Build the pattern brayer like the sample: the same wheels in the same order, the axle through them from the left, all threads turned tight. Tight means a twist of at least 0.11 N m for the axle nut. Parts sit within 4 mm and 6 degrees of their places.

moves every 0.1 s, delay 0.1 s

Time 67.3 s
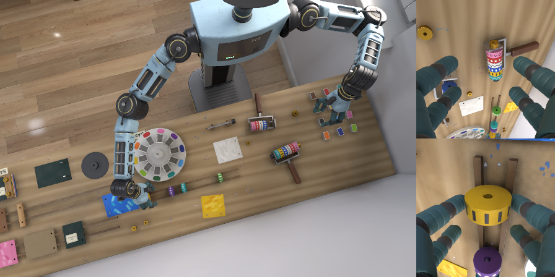C583 R435780217525593473475533591039t519475631i519530632m481535631r481464631e429721308 L617738302484591461526466410054t519535631i519465631m481465631r481535631e654715390

hold
R500491502
R501481502
R505467504
R512457508500501500500
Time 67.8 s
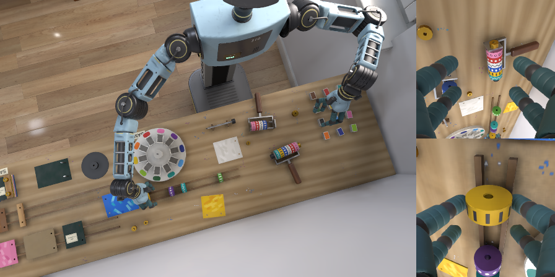C583 R435778217525593473475533591039t519476631i519531631m481535631r481464631e428720308 L617738302484591461526466410054t519535631i519465631m481465631r481535631e654715390

R525454516
R539458525500501500500
R551468532501501500500
R558479537501502499500
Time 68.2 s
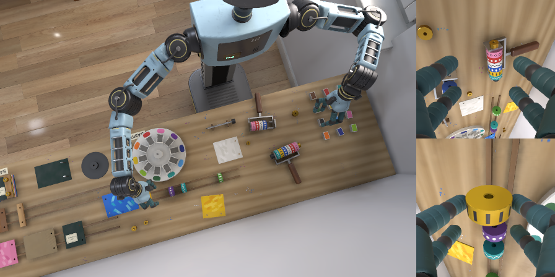C583 R441765221524593473475533591039t519476631i519531631m481535631r481464631e423716312 L617738302484591461526466410054t519535631i519465631m481465631r481535631e654715390

R562488539
R564494540502502499500e491493510
R565498541
R565499541502502499500
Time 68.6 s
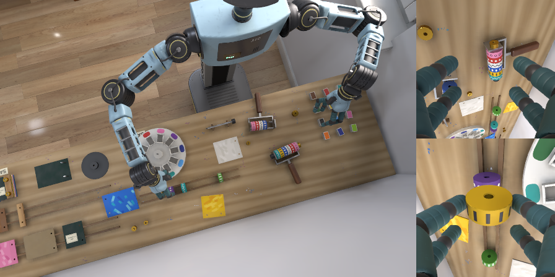C583 R459759232524593473477533592039t519476631i519531631m481535631r481464631e417713318 L617738302484591461526466410054t519535631i519465631m481465631r481535631e654715390

R566500541
R565500541501502499500
R565499540
R565499540502502499500
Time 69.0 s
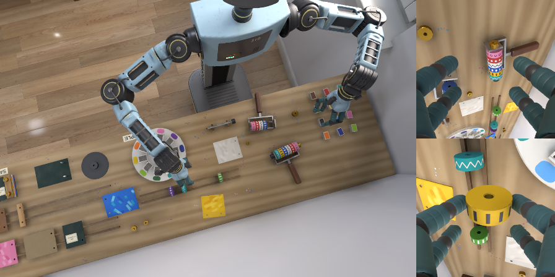C583 R479759244523594473480531593039t519476631i519531631m481535631r481464631e418713318 L617738302484591461526466410054t519535631i519465631m481465631r481535631e654715390

R565499540
R565499540502502500500
R564499540
R564499539501502500500
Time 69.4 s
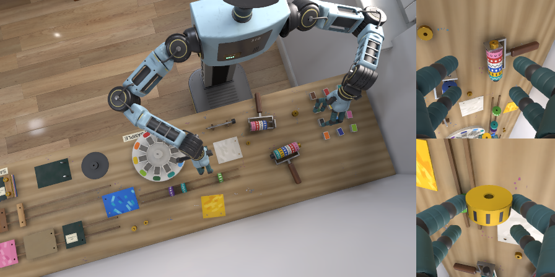C583 R500759257523594474482530594039t519476631i519531631m481535631r481464631e424717312 L617738302484591461526466410054t519535631i519465631m481465631r481535631e654715390

R564499539
R564499539501502499500
R563500540501502499500
R563499540501502500500
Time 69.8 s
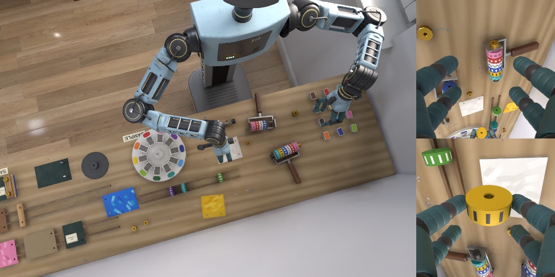C583 R520759269522594475483529594039t519476631i519531631m481535631r481464631e436723303 L617738302484591461526466410054t519535631i519465631m481465631r481535631e654715390

R563499540501502500500
R563499540
R563499539501502499500
R563500540
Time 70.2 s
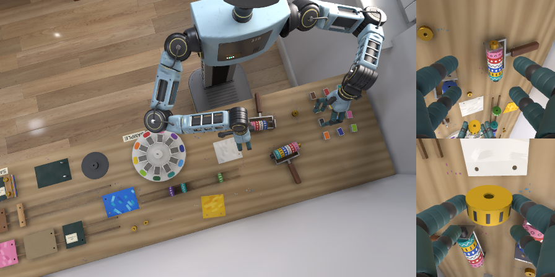C583 R541759281521595475486528595039t519476631i519531631m481535631r481464631e455728296 L617738302484591461527466410054t519535631i519465631m481465631r481535631e654715390

R563502540501502499500
R562505539
R556510536
R548514531
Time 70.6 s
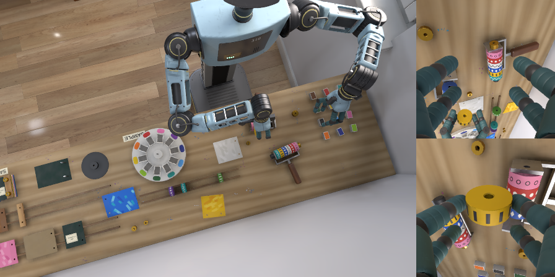C583 R561760293520595476488527596039t519476631i519531631m481535631r481464631e477729294 L617738302484591461527466410054t519535631i519465631m481465631r481535631e654715390

R536515524
R525514517500500499500
R514509510
hold
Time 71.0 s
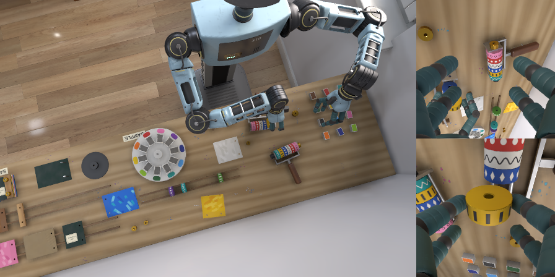C583 R575765302520595476488527596039t519476631i519531631m481535631r481464631e491730297 L618738303484591461527466410054t519535631i519465631m481465631r481535631e654715390

hold
R500500501
hold
hold
hold
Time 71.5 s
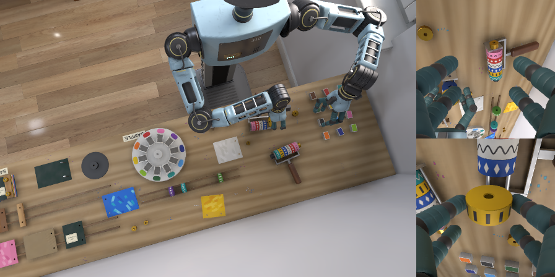C583 R577766303521595476488527596039t519476631i519531631m481535631r481464631e493731298 L617738303484591461527466410054t519535631i519465631m481465631r481535631e654715390

hold
R498499500
R497500500
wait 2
R498499501
